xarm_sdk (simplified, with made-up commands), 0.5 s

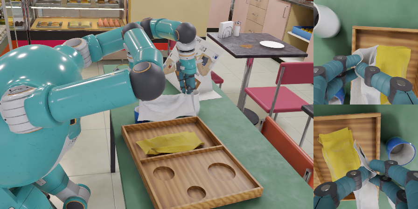R 369 75 975, 16 7 -98, -37 93 1, 0, tips 0 -3 145, 12 13 144, -12 10 148. L 542 145 972, 16 8 -98, 38 -93 -1, 0, tips 0 -5 142, 12 -15 145, -12 -17 146. Base. Camera 436 -910 1466, -1 88 -47, 100 4 6
right.set_servo_cartesian([369.1, 74.8, 974.8, 179.7, 10.1, -158.5])
right.set_gripper_position(0)
right.move_thumb(0.0, -2.8, 144.7)
right.move_index(11.5, 13.3, 143.5)
right.move_middle(-11.5, 9.7, 148.2)
left.set_servo_cartesian([542.3, 145.5, 972.4, -179.4, -10.4, 22.0])
left.set_gripper_position(0)
left.move_thumb(0.0, -5.2, 142.0)
left.move_index(11.5, -14.9, 145.2)
left.move_middle(-11.5, -17.3, 146.0)
base.move(0.0, 0.0, 0.0)

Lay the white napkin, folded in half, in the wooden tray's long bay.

right.set_servo_cartesian([367.7, 74.8, 967.2, 179.9, 10.1, -158.7])
right.move_thumb(0.0, 10.3, 137.2)
right.move_index(11.5, 11.9, 142.9)
right.move_middle(-11.5, -7.5, 140.6)
left.set_servo_cartesian([542.6, 145.3, 965.3, -179.7, -10.5, 22.2])
left.move_thumb(0.0, -13.1, 137.1)
left.move_index(11.5, -8.1, 142.6)
left.move_middle(-11.5, -7.8, 142.9)
base.move(0.0, 0.1, 0.0)
